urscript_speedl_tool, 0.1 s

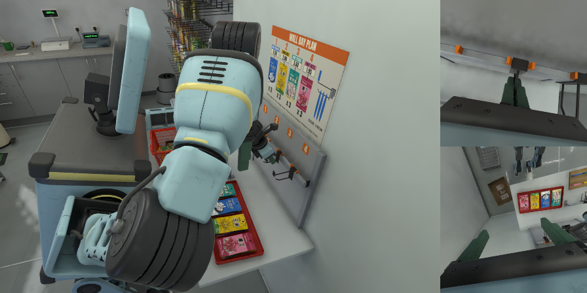R 26 302 406, 0 100 1, -30 -1 96, 110. L 217 633 757, 52 84 16, 30 0 -96, 3. Base. Camera 1674, 0 59 80, 100 0 0

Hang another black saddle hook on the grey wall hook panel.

speedl(in_tool([0.000, 0.000, 0.000, 0.00, 0.00, 0.00]), a=5) # right
rq_move(0) # right
speedl(in_tool([0.000, 0.000, 0.000, 0.00, 0.00, 0.00]), a=5) # left
rq_move(198) # left
set_base([0.000, 0.000, 0.00])
